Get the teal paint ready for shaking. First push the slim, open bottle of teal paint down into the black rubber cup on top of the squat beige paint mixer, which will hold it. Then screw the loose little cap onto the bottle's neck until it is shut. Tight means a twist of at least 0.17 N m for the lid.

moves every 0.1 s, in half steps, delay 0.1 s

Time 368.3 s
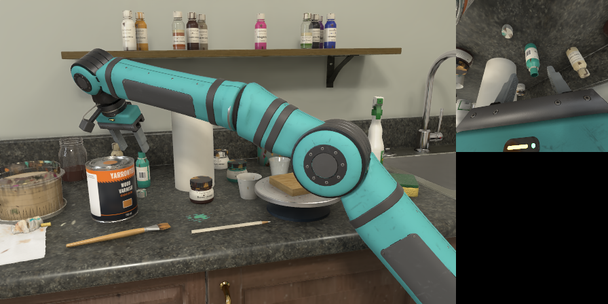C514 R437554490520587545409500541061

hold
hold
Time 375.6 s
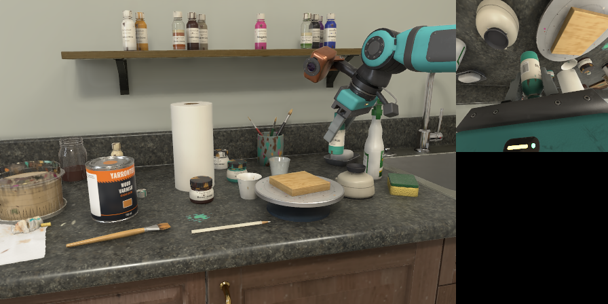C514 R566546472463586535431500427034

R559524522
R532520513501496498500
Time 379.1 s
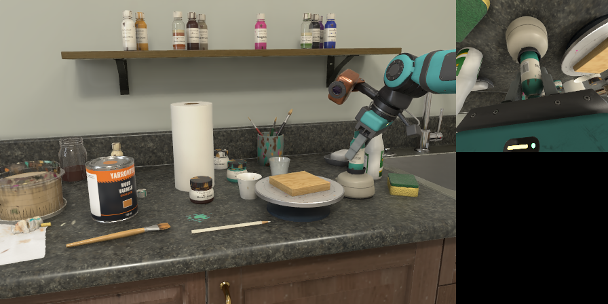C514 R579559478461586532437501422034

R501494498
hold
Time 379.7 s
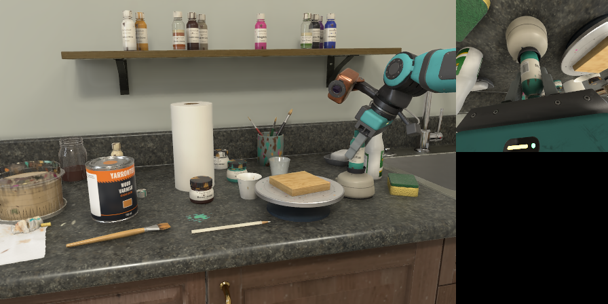C514 R579558478461587532437500422034

hold
hold
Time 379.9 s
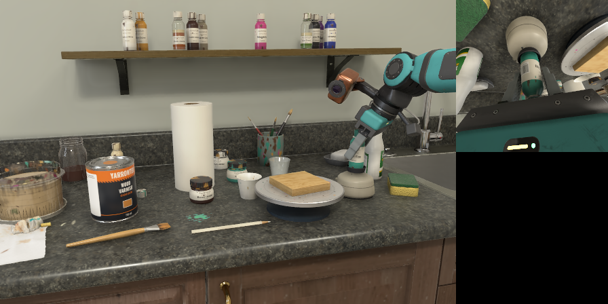C514 R579558478461587532437500422050

hold
R501496498
R502492497
R506486494
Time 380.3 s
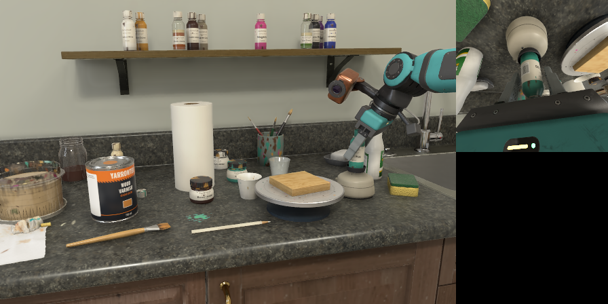C514 R579558478461587532437500422050

R512470489
R520450482
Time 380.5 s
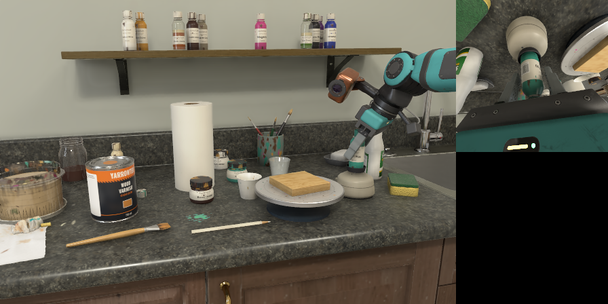C514 R579558477461587532437500422050

R527418472500498500500
R529394464498494499500
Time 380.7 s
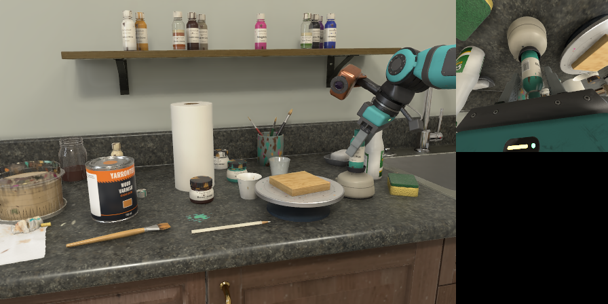C514 R580555477461587532437500422050

R510382461494480494500
R483386466493468489500
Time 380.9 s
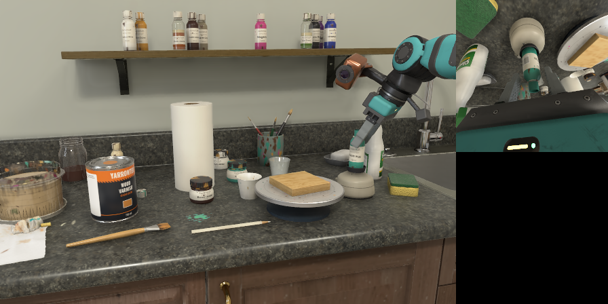C514 R582548474461587531438500422050

R448410477491454485500
R421434487488444481500
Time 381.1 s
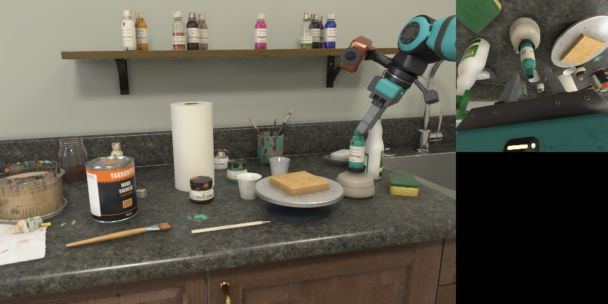C514 R583538471461588527443500418050

R404458492489440479500
R394474496490436478500
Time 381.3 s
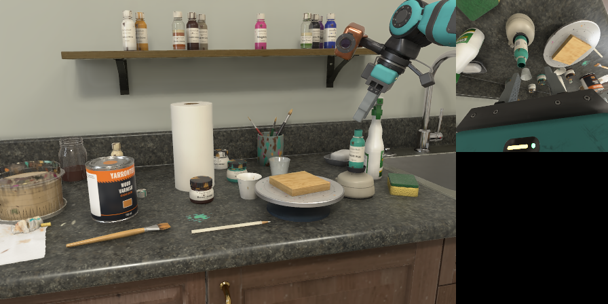C514 R578532470462590520454501411050

R389484497493436477500
R386490498495436478500
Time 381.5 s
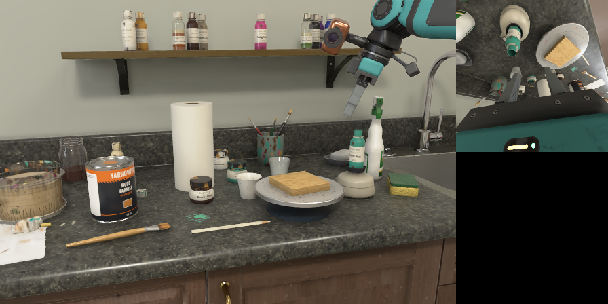C514 R570530470465593512470501405050

R384496497497438479500
R384502497497440482500
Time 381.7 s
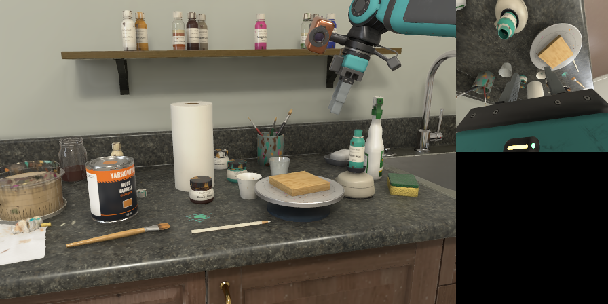C514 R561529470470595505487501401050

R384508494499440483500
R381514495501440484500
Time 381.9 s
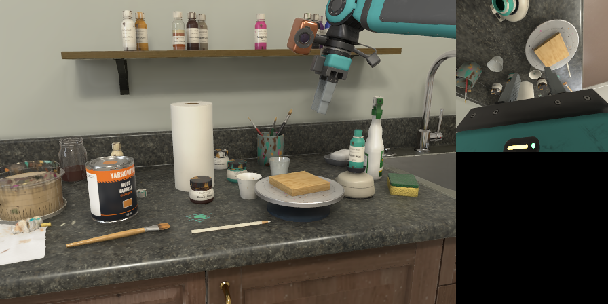C514 R552529469475597500503500400050

R381518495503440483500
R381520495505442484500
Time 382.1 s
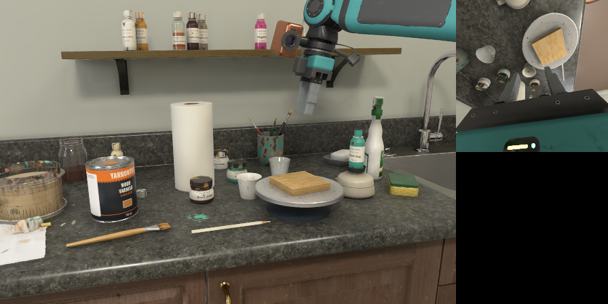C514 R543530469480598496519500402050

R383520496507442485500
R383518496508444486500
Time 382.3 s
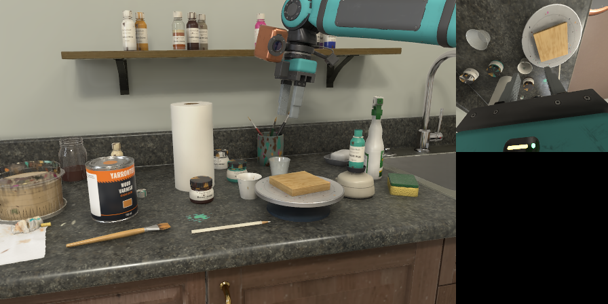C514 R533532469486599494535500406050

R384518497507442488500
R384518497508442486500
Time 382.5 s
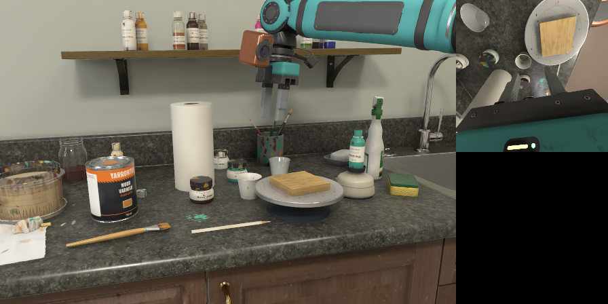C514 R524533468490599495549500413050

R383520498510442487500
R381520499512442489500
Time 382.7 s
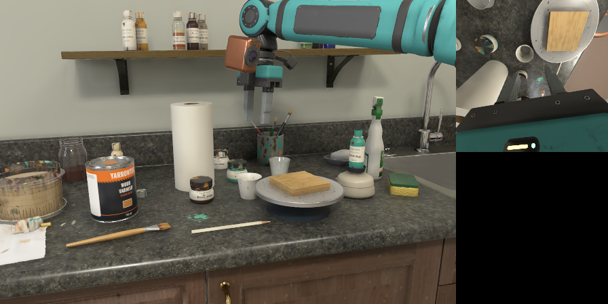C514 R515535468495600496562500422050

R381520499512444491500
R380518501512444491500
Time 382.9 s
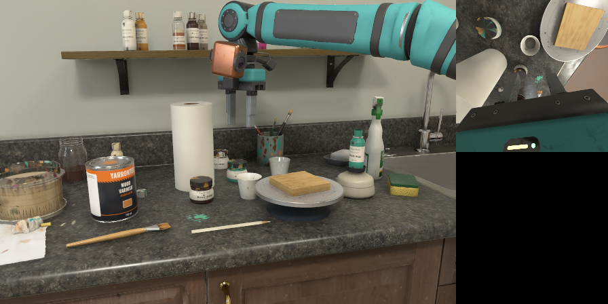C514 R505537468499600498574500432050

R379518502511446493500
R377520504513448494500
